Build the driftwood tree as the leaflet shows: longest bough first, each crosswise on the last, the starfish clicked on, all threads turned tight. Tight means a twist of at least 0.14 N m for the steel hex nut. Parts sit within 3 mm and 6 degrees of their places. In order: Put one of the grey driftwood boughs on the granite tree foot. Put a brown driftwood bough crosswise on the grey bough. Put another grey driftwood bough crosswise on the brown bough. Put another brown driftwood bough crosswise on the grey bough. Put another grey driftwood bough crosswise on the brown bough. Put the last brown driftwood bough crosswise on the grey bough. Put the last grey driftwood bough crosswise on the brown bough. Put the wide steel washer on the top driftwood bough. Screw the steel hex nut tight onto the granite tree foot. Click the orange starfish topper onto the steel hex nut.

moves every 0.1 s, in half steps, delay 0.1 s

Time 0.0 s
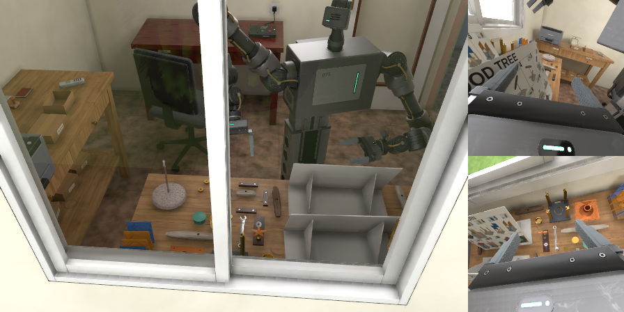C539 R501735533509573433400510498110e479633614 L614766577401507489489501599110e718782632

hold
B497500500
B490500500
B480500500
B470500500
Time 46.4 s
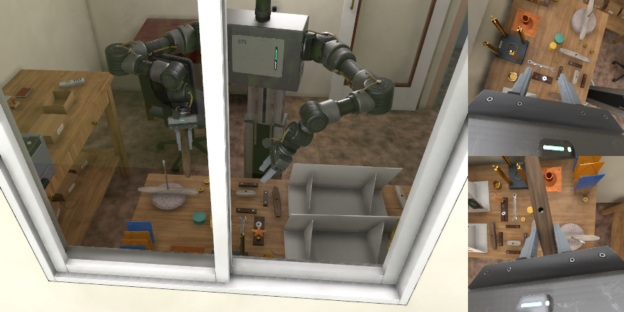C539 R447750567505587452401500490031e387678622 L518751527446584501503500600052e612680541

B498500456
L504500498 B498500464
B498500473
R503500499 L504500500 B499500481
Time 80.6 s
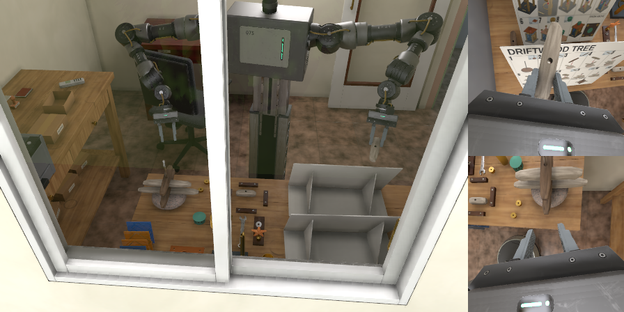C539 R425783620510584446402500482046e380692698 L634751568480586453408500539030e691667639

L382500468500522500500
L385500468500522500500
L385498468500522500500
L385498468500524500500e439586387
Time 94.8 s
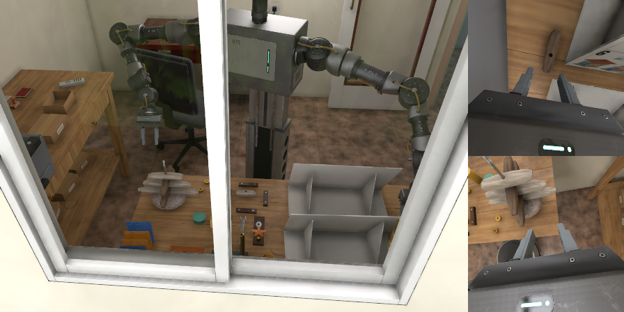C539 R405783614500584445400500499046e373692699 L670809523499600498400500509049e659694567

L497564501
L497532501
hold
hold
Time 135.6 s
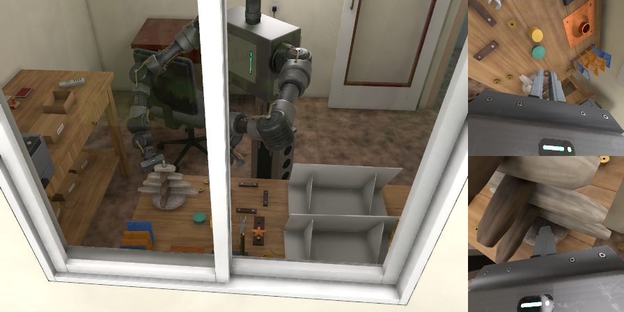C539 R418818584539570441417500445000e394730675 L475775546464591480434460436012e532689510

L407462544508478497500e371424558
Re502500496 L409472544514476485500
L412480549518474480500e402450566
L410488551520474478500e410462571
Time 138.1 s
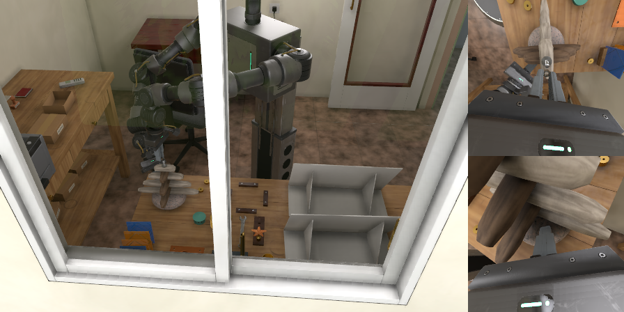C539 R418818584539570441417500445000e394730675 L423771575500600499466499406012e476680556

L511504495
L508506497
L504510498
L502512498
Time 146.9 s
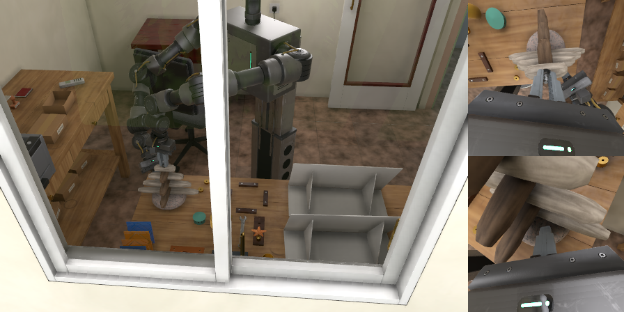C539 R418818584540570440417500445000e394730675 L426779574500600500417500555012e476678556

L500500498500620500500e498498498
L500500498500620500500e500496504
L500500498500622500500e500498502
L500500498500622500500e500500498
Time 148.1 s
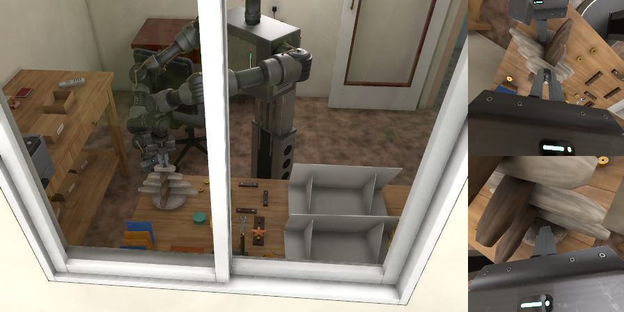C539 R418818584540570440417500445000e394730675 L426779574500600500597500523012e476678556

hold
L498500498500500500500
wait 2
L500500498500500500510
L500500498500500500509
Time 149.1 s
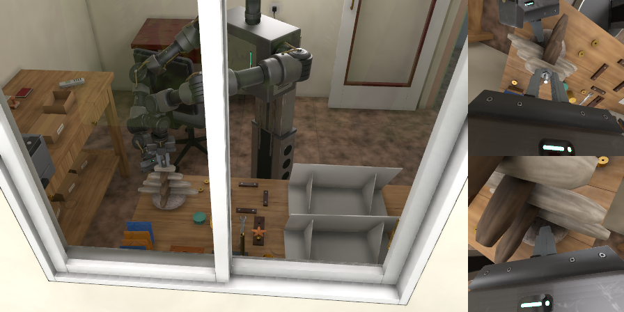C539 R418818584540570440417500445000e394730675 L426779574500600500598500517021e476677556

L498502498500394500500
L500502498500382500500
L500502498500378500500
L498500498500378500500
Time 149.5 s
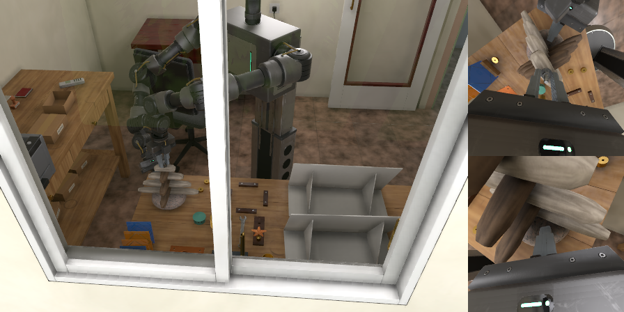C539 R418818584540570440417500445000e394730675 L426779574500600500556500583021e477683553

L498500500500378500500e504520496
L500502500500378500500e502508498
L500500500500378500500e498502500
L500500498500378500500e498500500
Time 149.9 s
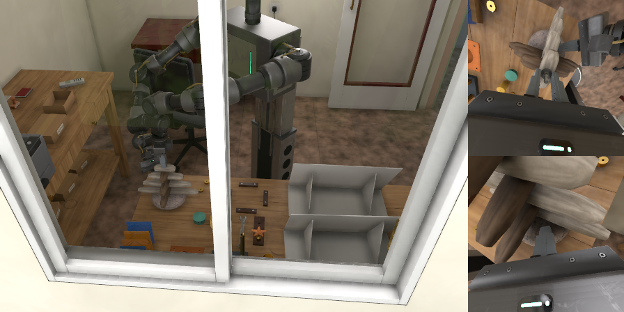C539 R418818584540570440417500445000e394730675 L426779574500600500476500597021e478686553

L498500498500376500500e500502500
L498502498500378500500e502498500
L498502500500376500500e500500502
L500500500500378500500e500500500
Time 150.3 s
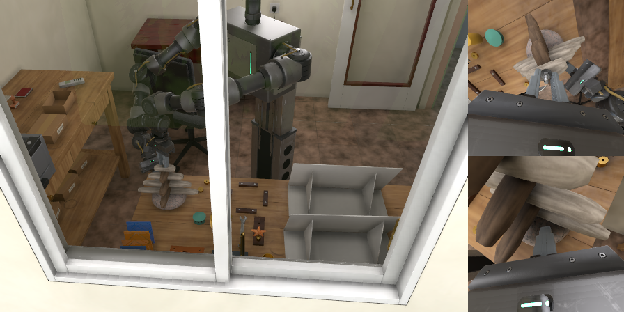C539 R418818584540570440417500445000e394730675 L426779574500600500417500556021e478686553

L500500500500378500500e500502500
L500502498500378500500e500498500
L498502498500378500500e498500502
L498500498500376500500e500502500
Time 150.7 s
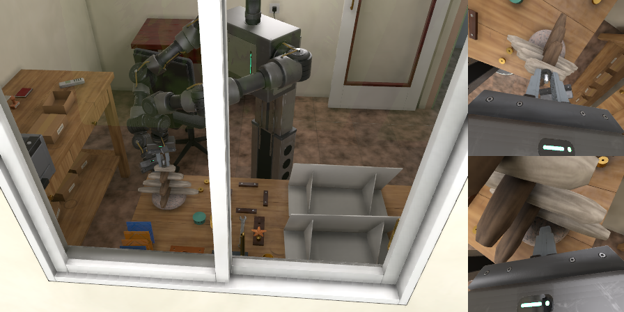C539 R418818584540570440417500445000e394730675 L426779574500600500403500476021e478686553

L498500500500376500500e500498502
L500500498500378500500e500498500
L500500500500402500500e502496500
L500500500502448500500
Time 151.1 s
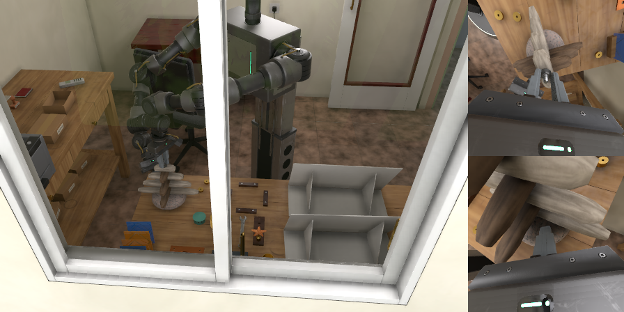C539 R418818584540570440417500445000e394730675 L426779574500600499458499409021e478686553

hold
L498502498500498500500
L498502498500500500479
hold
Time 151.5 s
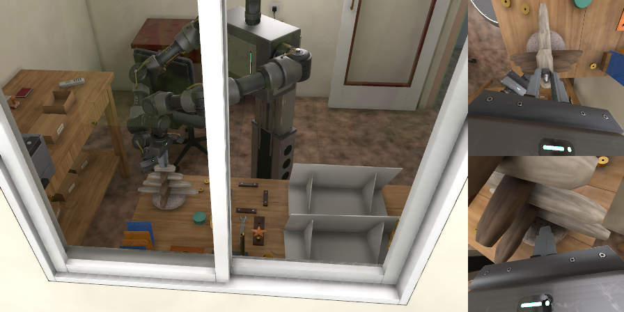C539 R418818584540570440417500445000e394730675 L426779574500600500465500406021e478686553

hold
hold
hold
hold
L498500498500524500500
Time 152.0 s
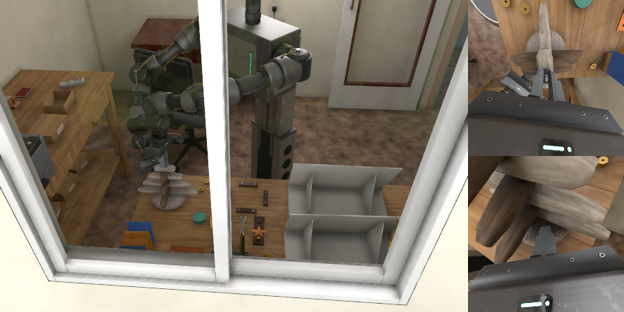C539 R418818584540570440417500445000e394730675 L426779574500600500465500406012e478686553

L498500498500568500500
L498500498500604500500
L498500498500618500500e493468509
L498500498500620500500
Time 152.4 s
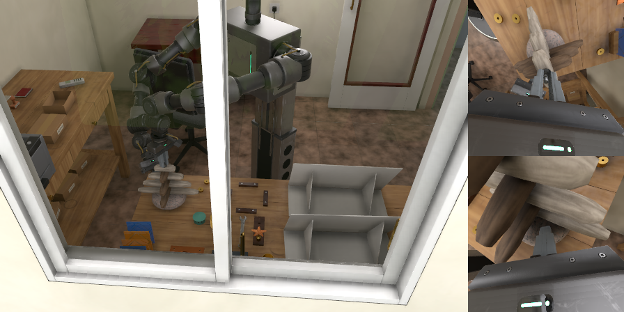C539 R418818584540570440417500445000e394730675 L426779574500600500432500426012e477684553

L498500498500622500500
L498500498498622500500
L498500498498620500500e495488508
L498500498500618500500e498498500
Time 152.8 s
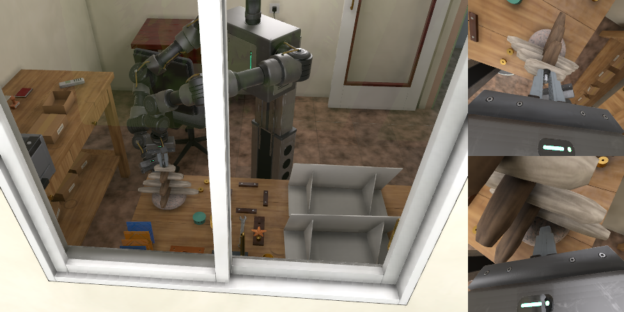C539 R418818584540570440417500445000e394730675 L426779574500600500401500510012e475677556

L500500498500620500500e500500496
L500500498500620500500e498498496
L500500498500620500500e500502496
L500500498500620500500e500502496
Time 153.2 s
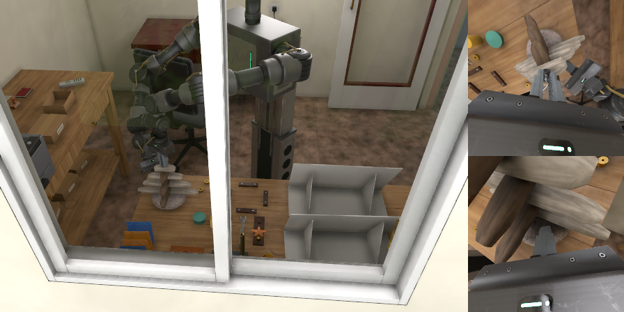C539 R418818584540570440417500445000e394730675 L426779574500600500440500580012e476678556

L500500498500620500500e500500498
L500500498500622500500e500496500
L500500498500620500500e500498498
L500500498500620500500e502502500
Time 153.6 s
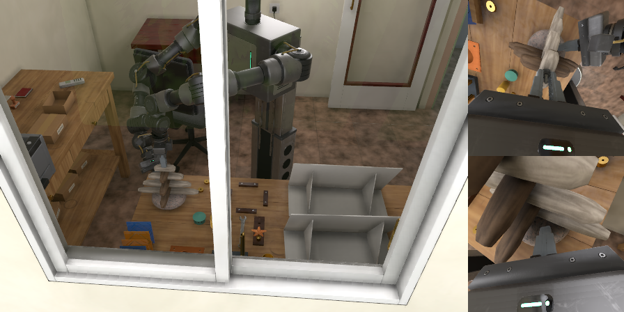C539 R418818584540570440417500445000e393730675 L426779574500600500518500598012e476678556

L500500498500620500500e500496500
L500500498500622500500e500498502
L500500498500618500500e500500500
Re504500496 L500500498500596500500
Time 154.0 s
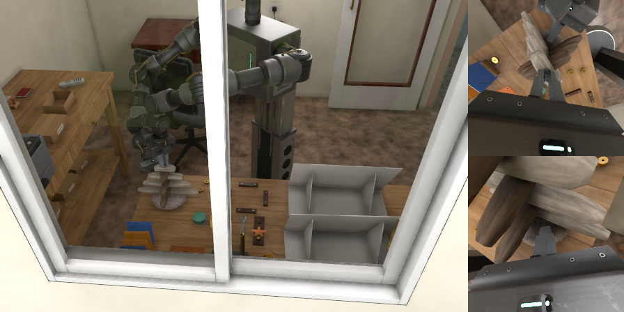C539 R418818584540570440417500445000e394730675 L426779574500600500584500554012e476678555

L500500498500550500500
L500500498500516500500
hold
hold
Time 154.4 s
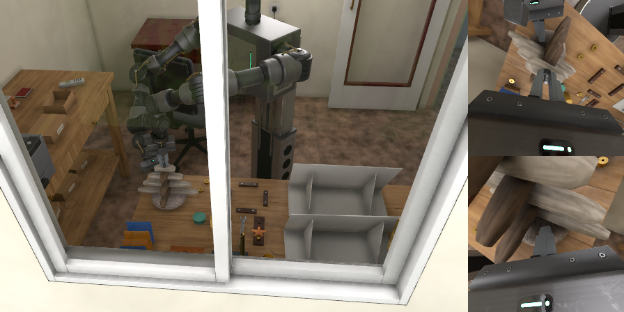C539 R418818584540570440417500445000e394730675 L426779574500600500597500524012e476677555

L500500498500500498510
L498500498500500498509
hold
hold
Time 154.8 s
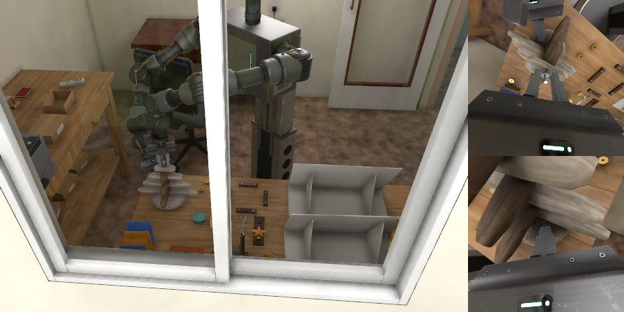C539 R418818584540570440417500445000e394730675 L426779574500600500597500523022e475677556

L500502500500492500500
L500502500500454500500
L500500500500410500500
L500500498500382500500
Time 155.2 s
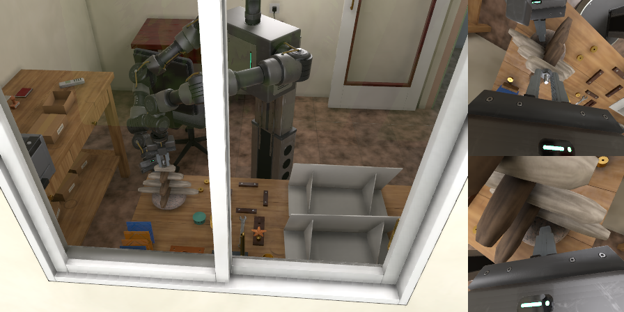C539 R418818584540570440417500445000e394730675 L426779574500600500591500542021e476680555

L500500498500378500500
L498502498500378500500
L498502500500378500500
L500502498498378500500e502516498
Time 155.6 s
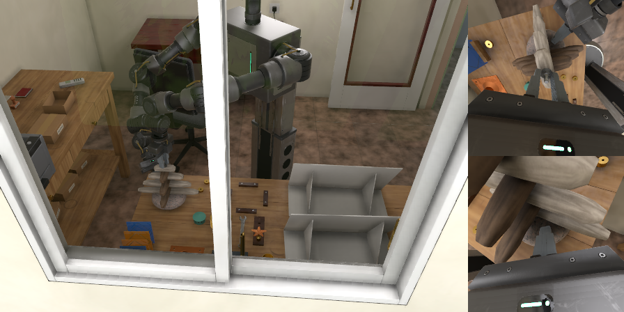C539 R418818584540570440417500445000e394730675 L426779574500600500530500595021e478686553

L500500498498378500500e498500502
L500500500500378500500e500496500
L498500500500380500500e502502500
L498500498500376500500e500502500
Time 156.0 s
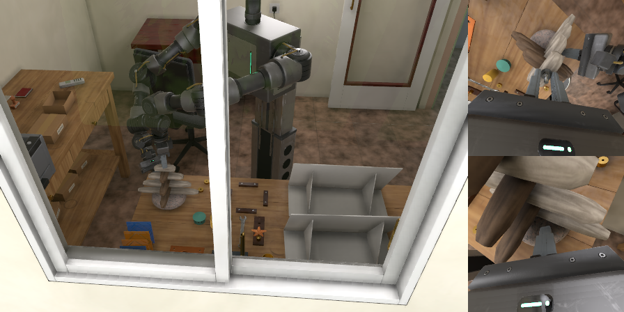C539 R418818584540570440417500445000e394730675 L426779574500600500450500586021e478687553

L498502498500378500500e502500500
L500502498500378500500e500500500
L500502500500378500500e502498500
L500500500500378500500e500502500
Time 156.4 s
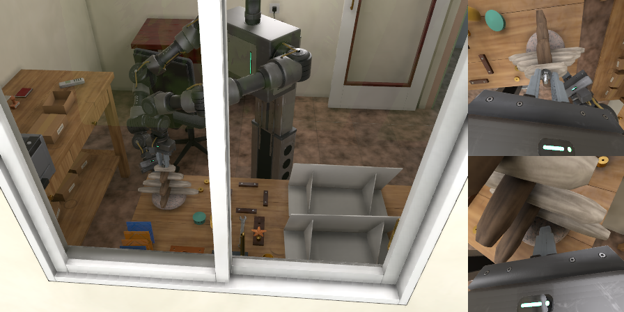C539 R418818584540570440417500445000e394730675 L426779574500600500402500520021e478687553

L498500500500378500500e502502500
L498500498500376500500e502498500
L500502498500376500500e498496502
L500500498500378500500e500500500
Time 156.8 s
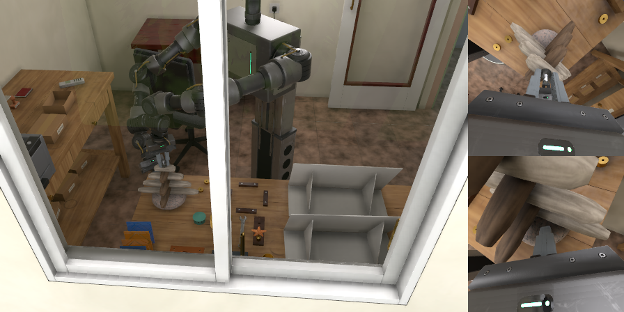C539 R418818584540570440417500445000e394730675 L426779574500600500414500450021e478687553

L498500500502388500500e498500500
L498502498502424500500
hold
L500500498
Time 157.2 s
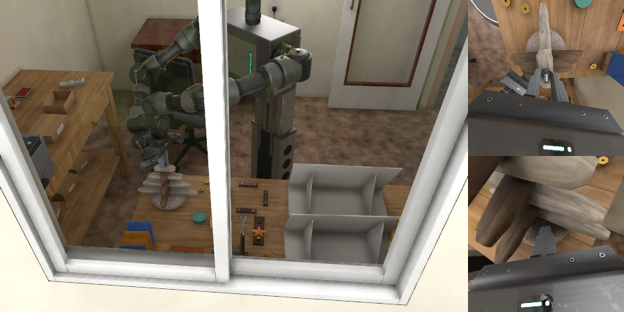C539 R418818584540570440417500445000e394730675 L426779574500600500471500404021e478687553

L500500500500500500479
hold
hold
hold
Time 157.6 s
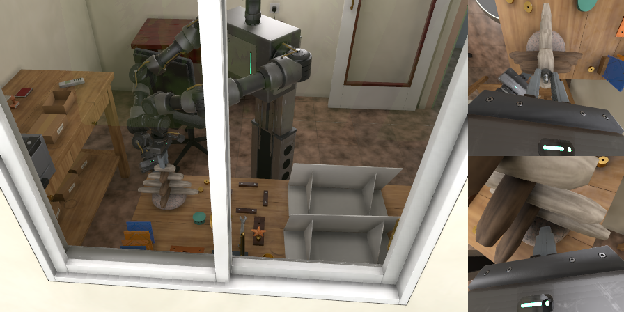C539 R418818584540570440417500445000e394730675 L426779574500600500472500404013e478687553

hold
hold
L498500498500508500500
L498500498500546500500e493480505
L498502498500588500500
